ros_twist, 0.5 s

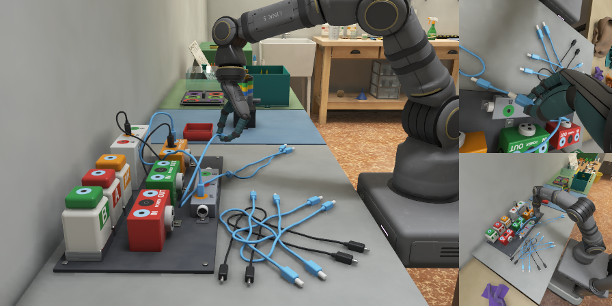R 494 -63 136, 49 -11 -86, -65 61 -45, 8, tips 12 30 104, 18 51 106, 3 50 105. Base. Camera 476 863 415, 0 -94 -33, -100 0 0

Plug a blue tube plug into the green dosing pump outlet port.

twist: {linear: {x: 0.154, y: 0.026, z: 0.029}, angular: {x: 0.85, y: -0.69, z: -0.49}}
gripper: {position: 0.000}
thumb: {thumb_x: 0.000, thumb_y: 0.000, thumb_z: 0.000}
index: {index_x: 0.000, index_y: 0.000, index_z: 0.000}
middle: {middle_x: 0.000, middle_y: 0.000, middle_z: 0.000}
cmd_vel: {linear: {x: 0.000, y: 0.000}, angular: {z: 0.000}}
